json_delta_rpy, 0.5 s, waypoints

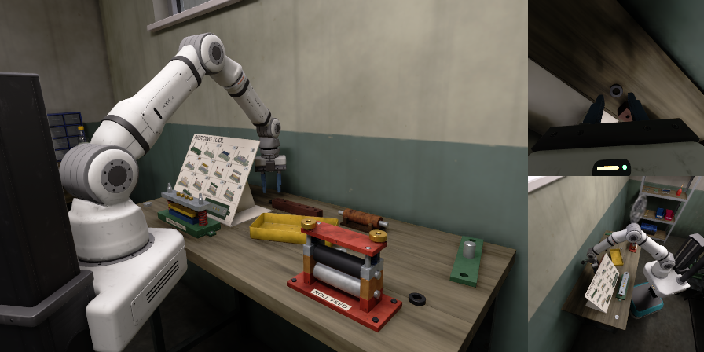R 632 -236 53, 0 0 -100, 18 -98 0, 42. Base. Camera -494 -453 402, 95 20 -25, 20 -98 -5

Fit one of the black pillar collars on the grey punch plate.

{"arm": {"position": {"x": 1.1, "y": -0.5, "z": -38.9}}, "base": {"forward": -0.2, "left": 0.0, "turn_left": 0.0}}
